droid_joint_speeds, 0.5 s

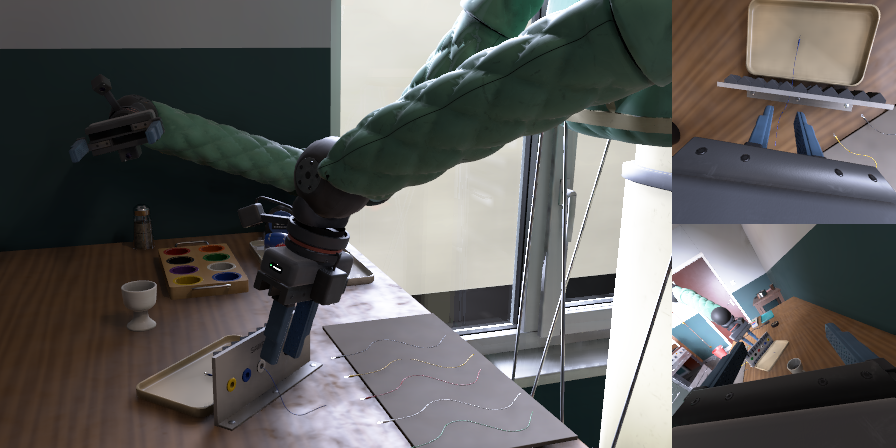R joints 22 23 2 88 101 -74 127, 859 -304 244, 38 92 -7, 89 -38 -23, 110. L joints 85 41 -116 103 -115 50 8, 778 158 70, 25 -13 -96, -89 -43 -17, 30. Torso joints 813. Camera 1098 892 431, -45 -85 -26, -88 47 1

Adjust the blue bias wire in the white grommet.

[0.01, 0.00, 0.00, 0.00, 0.00, 0.00, 0.01, 0.00, 0.20, 0.11, 0.02, 0.19, 0.15, 0.13, -0.04, 0.73, -0.008]
